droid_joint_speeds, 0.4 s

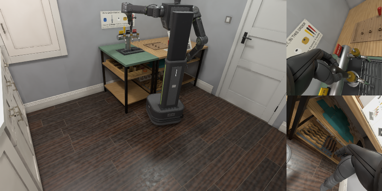R joints -40 13 0 83 0 -11 -1, 163 -299 660, -7 -19 -98, 99 13 -10, 81, tips 13 -10 103, 18 89 104, 3 90 105, -10 90 102, -24 88 86. L joints 97 67 -111 92 88 -38 7, 570 350 1079, 0 0 -100, -94 34 0, 20, tips 16 -23 104, 20 -53 105, 5 -57 105, -8 -34 51, -18 -33 47. Torso joints 863. Base. Camera -1662 829 1515, 80 -25 -55, -27 -96 5

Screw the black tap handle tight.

[0.00, 0.00, 0.00, 0.00, 0.00, 0.00, 0.00, 0.00, 0.000, 0.000, 0.000, 0.000, 0.000, 0.000, 0.000, 0.000, 0.000, 0.000, 0.000, 0.000, 0.000, 0.000, 0.000, -0.20, -0.06, 0.24, -0.33, 0.87, -0.17, -1.42, 0.95, -0.002, -0.011, -0.006, 0.000, 0.004, -0.002, -0.001, 0.004, -0.001, 0.000, 0.000, -0.006, 0.002, -0.003, -0.005, 0.000, 0.000, 0.000, 0.000]
